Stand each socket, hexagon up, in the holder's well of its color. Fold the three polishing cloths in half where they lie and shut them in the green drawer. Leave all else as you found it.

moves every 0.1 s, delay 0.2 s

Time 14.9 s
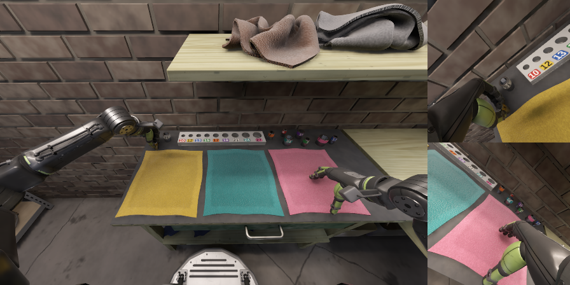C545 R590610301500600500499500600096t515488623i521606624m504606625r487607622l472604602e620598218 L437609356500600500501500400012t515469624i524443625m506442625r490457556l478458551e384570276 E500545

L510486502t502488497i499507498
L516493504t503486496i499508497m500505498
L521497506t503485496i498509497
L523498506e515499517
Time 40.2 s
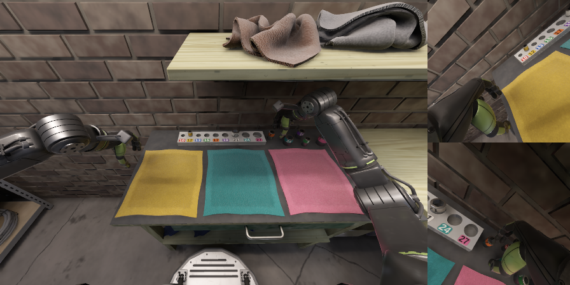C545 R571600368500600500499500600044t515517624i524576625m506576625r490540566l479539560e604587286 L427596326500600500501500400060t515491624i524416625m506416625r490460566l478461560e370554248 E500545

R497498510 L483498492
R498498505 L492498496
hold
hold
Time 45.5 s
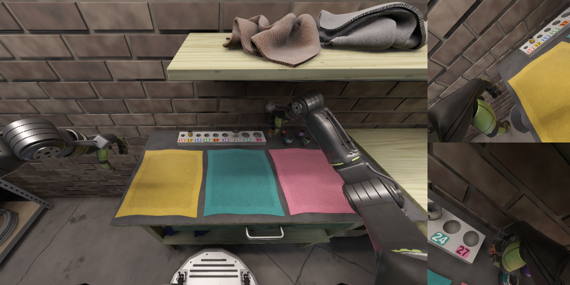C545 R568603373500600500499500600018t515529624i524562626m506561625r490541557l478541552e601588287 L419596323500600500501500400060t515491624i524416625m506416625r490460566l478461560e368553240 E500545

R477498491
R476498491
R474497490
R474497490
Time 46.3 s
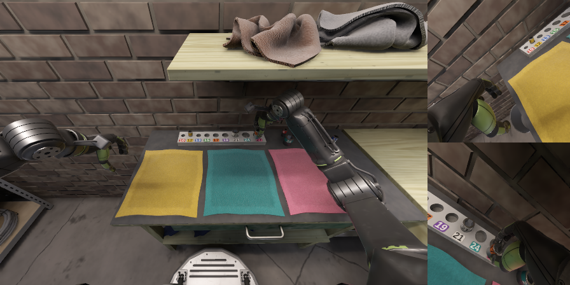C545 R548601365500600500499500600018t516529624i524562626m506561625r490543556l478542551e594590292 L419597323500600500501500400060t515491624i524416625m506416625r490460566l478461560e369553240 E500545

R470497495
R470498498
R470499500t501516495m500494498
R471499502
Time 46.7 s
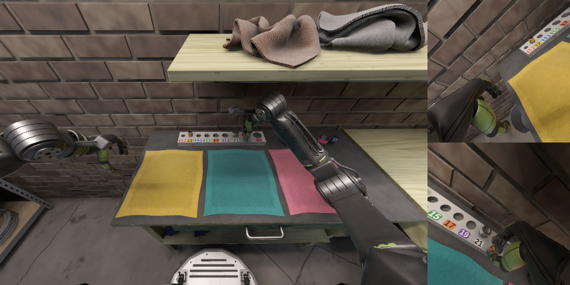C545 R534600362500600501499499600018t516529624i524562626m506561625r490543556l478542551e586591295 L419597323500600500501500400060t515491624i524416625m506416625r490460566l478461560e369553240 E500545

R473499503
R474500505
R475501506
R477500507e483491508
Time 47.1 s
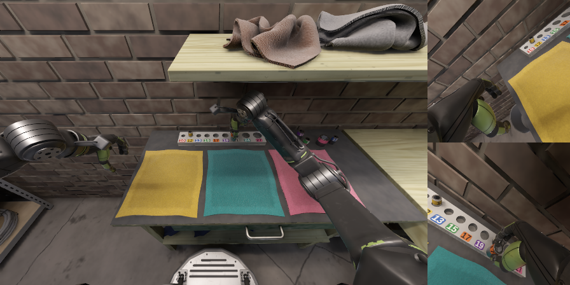C545 R520600363500600500499500600018t515529624i524562626m506561625r490543556l478542551e574590300 L419597323500600500501500400060t515491624i524416625m506416625r490460566l478461560e369553240 E500545

R478500507e488486509
R480500506e488487508
R481500506e485492506
R485501508
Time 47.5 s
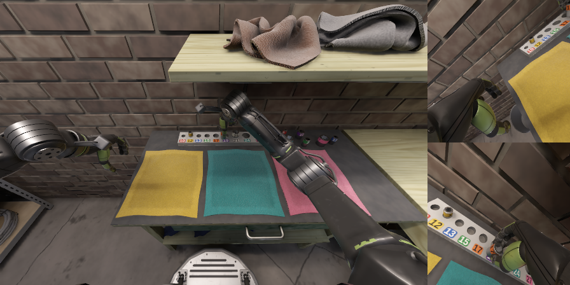C545 R510601366500600500499500600018t515529624i524562626m506561625r490543556l478542551e569587303 L419597323500600500501500400060t515491624i524416625m506416625r490460566l478461560e369553240 E500545

R493504512
R499504511
hold
R501499500
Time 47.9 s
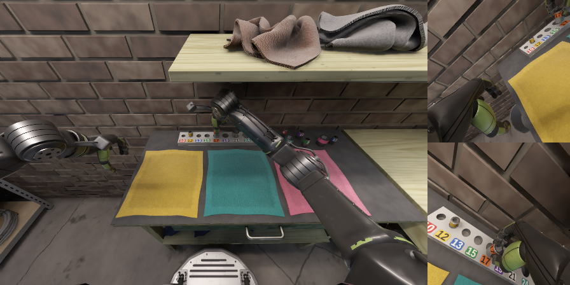C545 R504603370500600500499500600018t515529624i524562626m506561625r490543556l478542551e563584305 L420597323500600500501500400060t515491624i524416625m506416625r490460566l478461560e369553240 E500545

hold
hold
R501498500
R500498502
hold
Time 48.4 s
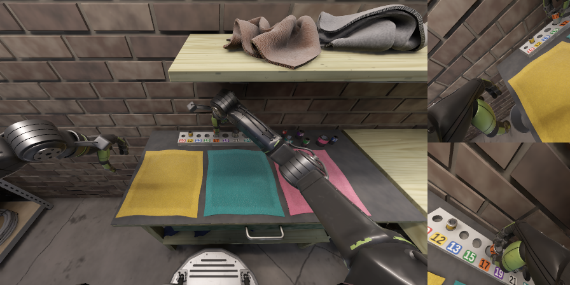C545 R504604371500600501499499600018t515529624i524562626m506561625r490543556l478542551e563584305 L420597323500600500501500400060t515491624i524416625m506416625r490460566l478461560e369553240 E500545

R500499500
R501501499
R501502499
R501503499
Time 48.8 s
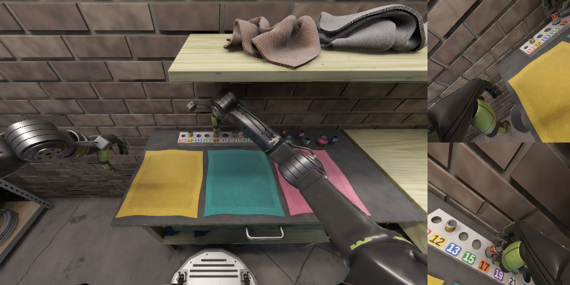C545 R504604372500600501499499600018t515529624i524562626m506561625r490543556l478542551e562584305 L419597323500600500501500400060t515491624i524416625m506416625r490460566l478461560e369553240 E500545

R501504499
R501504499
R501504499
R501504499
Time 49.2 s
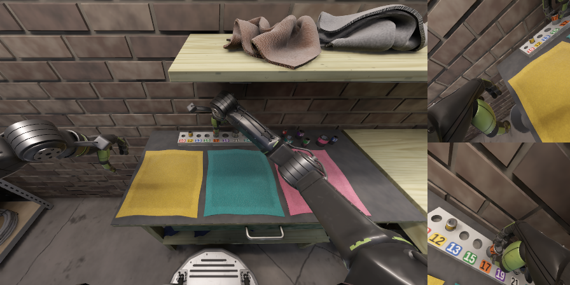C545 R504606372500600501499499600018t515529624i524562626m506561625r490543556l478542551e562585304 L419597323500600500501500400060t515491624i524416625m506416625r490460566l478461560e369553240 E500545

R501505499
R501504499i498489496m500493497
R501503499
R501504499
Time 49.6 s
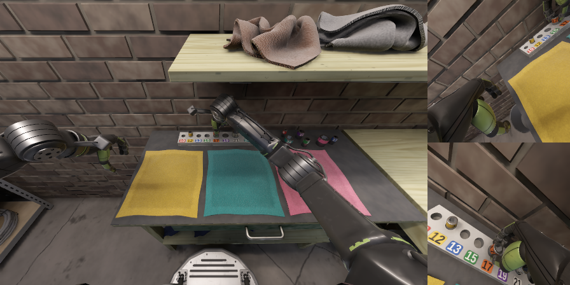C545 R504608372500600500499500600018t515529624i524562626m506561625r490543556l478542551e563586304 L419597323500600500501500400060t515491624i524416625m506416625r490460566l478461560e369553240 E500545

R501498499
R501498499
hold
hold
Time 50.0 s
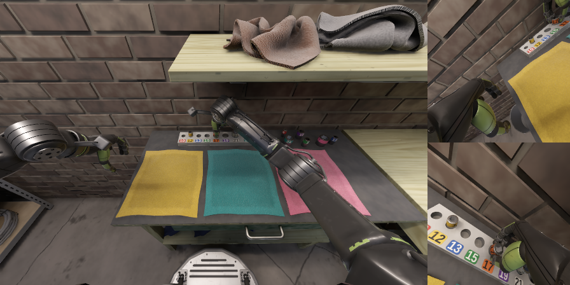C545 R504608372500600501499499600018t515528624i524561625m506560625r490543556l478542551e563587304 L419597323500600500501500400060t515491624i524416625m506416625r490460566l478461560e369553240 E500545

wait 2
Rt502514496i499493497m500496498
Rt501505499i499497499m500498499
Rt500499500i500501500m500501500
Rt500497500i500503500m500503500
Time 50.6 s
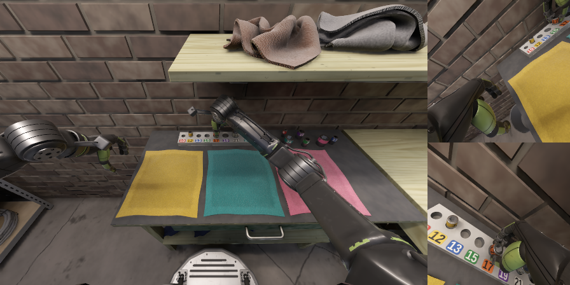C545 R504608372500600501499499600018t515528624i524561625m506561625r490543556l478542551e563587304 L419597323500600500501500400060t515491624i524416625m506416625r490460566l478461560e369553240 E500545

Rt500495500i500505500m500505500
Rt500494500i500509500m500510500r500499502l500499501
Rt500496500i500506500m500507500r500498506l501498505
Rt500499500r500499504l500498504
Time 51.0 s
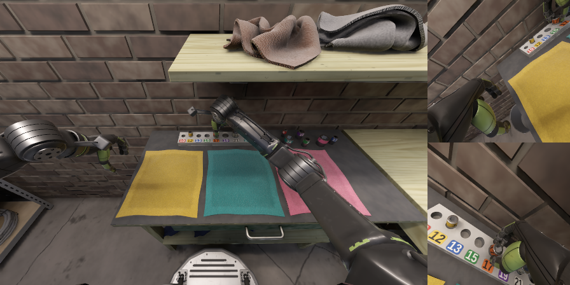C545 R504608372500600501499499600026t515524624i524566625m506565625r490543556l478542551e563587304 L419597323500600500501500400060t515491624i524416625m506416625r490460566l478461560e369553240 E500545

Rr500497504l501498506
Rr500498504
Rt500501500l501500504
Rl500500502
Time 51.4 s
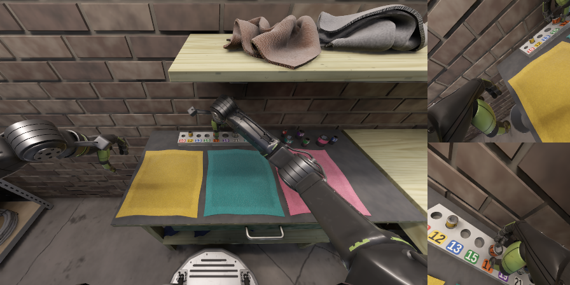C545 R504608372500600501499499600034t515522624i524571625m506570625r490541561l478540556e563587304 L419597323500600500501500400060t515491624i524416625m506416625r490460566l478461560e369553240 E500545

Rr500501502
R501498499
R501490499
R501480499t500495500i500505500m500506500
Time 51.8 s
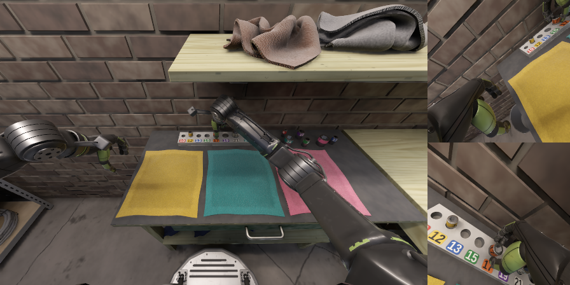C545 R504608372500600501499499600033t515523624i524571625m506571625r490540565l478539559e563587304 L419597323500600500501500400060t515491624i524416625m506416625r490460566l478461560e369553240 E500545

R507480498t500492500i500509500m500509500
R516485497
R524490496
R528492495
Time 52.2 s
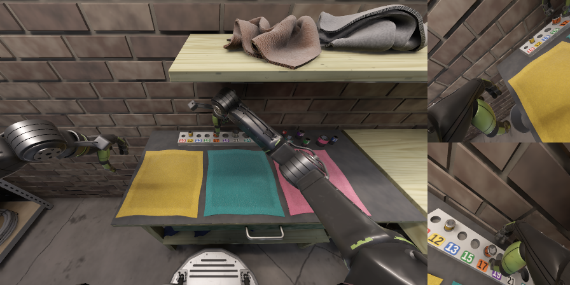C545 R506602372500600501499499600045t515517624i524577625m506577625r490540566l478539559e563584305 L420597323500600500501500400060t515491624i524416625m506416625r490460566l478461560e369553240 E500545

R531495495
R533497495499500500500
R534499495
R536499495
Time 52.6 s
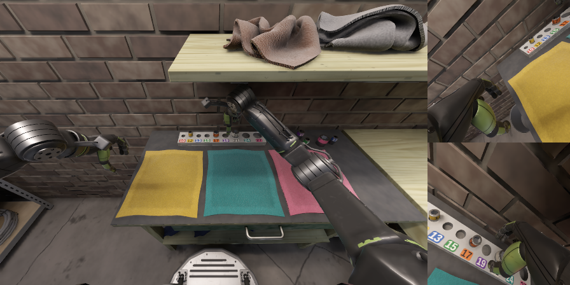C545 R518599370500600501499499600050t515515624i524579625m506579625r490540566l478539559e572585303 L419597323500600500501500400060t515491624i524416625m506416625r490460566l478461560e369553240 E500545

R538499495
R539499494e530500488
R539499494
R540499494
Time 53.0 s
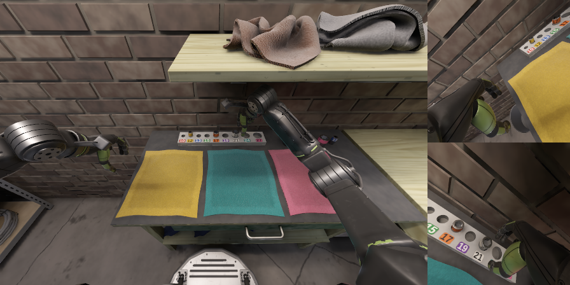C545 R535599368500600500499500600050t515515624i524579625m506579625r490540566l478539559e586586298 L419597323500600500501500400060t515491624i524416625m506416625r490460566l478461560e369553240 E500545

R539499494
R539499495
R538499495
R537499495
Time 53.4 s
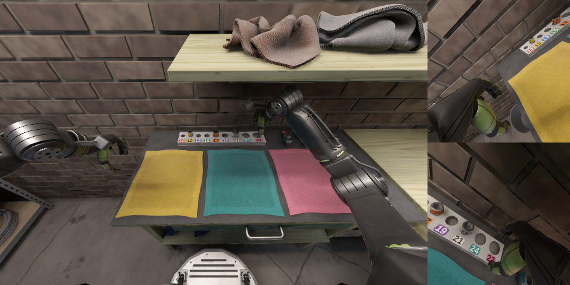C545 R550599367500600500499500600050t515515624i524579625m506579625r490540566l478539559e595586293 L419597323500600500501500400060t515491624i524416625m506416625r490460566l478461560e368553240 E500545

R535499495
R534499495
R532499495
R529499495
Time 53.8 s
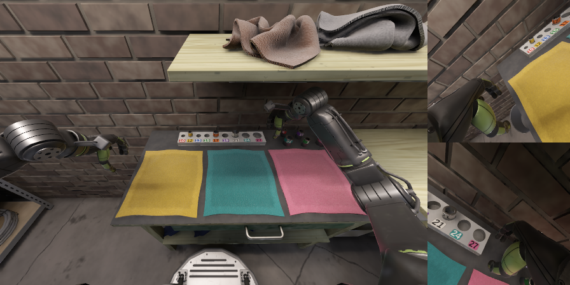C545 R566599365500600500499500600050t515515624i524579625m506579625r490540566l478539559e605586286 L419597323500600500501500400060t515491624i524416625m506416625r490460566l478461560e368553240 E500545

R527499497
R527501498
R525504499
R522504501
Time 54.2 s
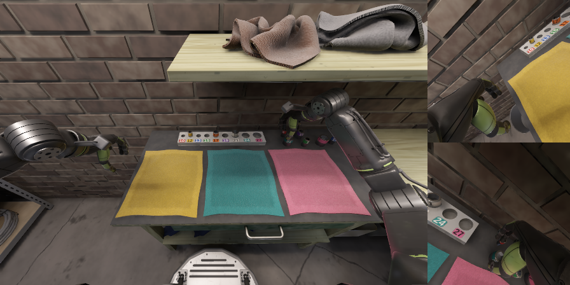C545 R578599364500600500499500600050t515515624i524579625m506579625r490540566l478539559e611585280 L419597323500600500501500400060t515491624i524416625m506416625r490460566l478461560e368553240 E500545

R515503501
hold
hold
hold
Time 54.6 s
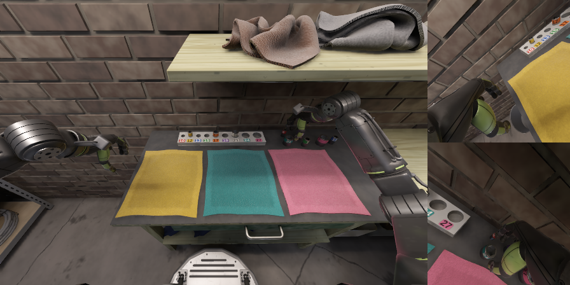C545 R586601364500600499499501600050t515515624i524579625m506579625r490540566l478539559e615584277 L419597323500600500501500400060t515491624i524416625m506416625r490460566l478461560e368553240 E500545

hold
hold
hold
R499499499
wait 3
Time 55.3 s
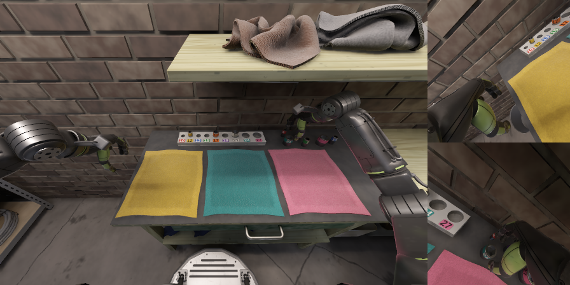C545 R586601364500600500499500600050t515515624i524579625m506579625r490540566l478539559e615584277 L419597323500600500501500400060t515491624i524416625m506416625r490460566l478461560e368553240 E500545

R500502500i500499500m500499500
R500506500
R499509499
R499510499501500500500
R500511499
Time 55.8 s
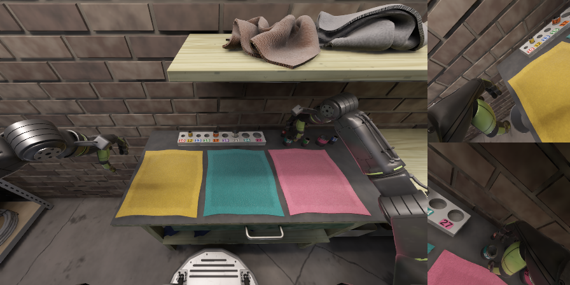C545 R586604365500600499499501600049t515515624i524579625m506579625r490540566l478539559e614585276 L419597323500600500501500400060t515491624i524416625m506416625r490460566l478461560e368553240 E500545

R501511499
R501509499
R500508499
hold
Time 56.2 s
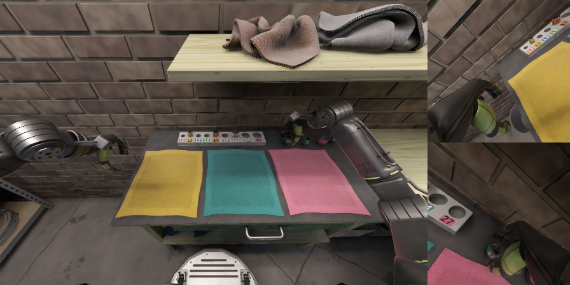C545 R586608365500600500499500600049t515515624i524579625m506579625r490540566l478539559e615587275 L419597323500600500501500400060t515491624i524416625m506416625r490460566l478461560e368553240 E500545

hold
hold
Rt500505500i500495500m500496500
hold
Rt500505500m500496500
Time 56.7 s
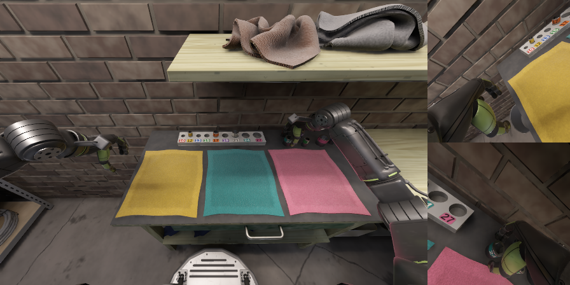C545 R586610365500600500499500600049t515515624i524579625m506579625r490540566l478539559e615588274 L419597323500600500501500400060t515491624i524416625m506416625r490460566l478461560e368553240 E500545

Rt500504500i500496500m500496500
Rt500504500i500496500m500496500
Rt500504500i500496500m500496500
Rt500504500i500496500m501496500
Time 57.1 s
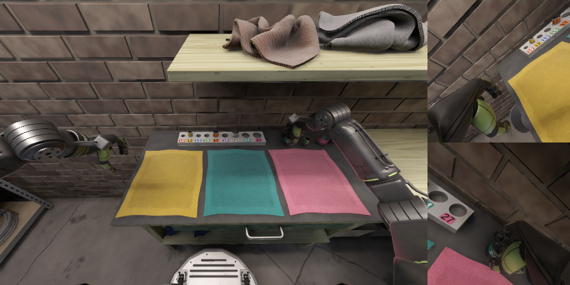C545 R586610365500600500499500600039t515520624i524573625m506574625r490540566l478539559e615588274 L419597323500600500501500400060t515491624i524416625m506416625r490460566l478461560e368553240 E500545

Rt500504500i500496500m501496500
Rt500504500i500501500m500501500
Rt500502500i499499500m500499500
Rt501508498i499496499m500496499r500500499l501500499
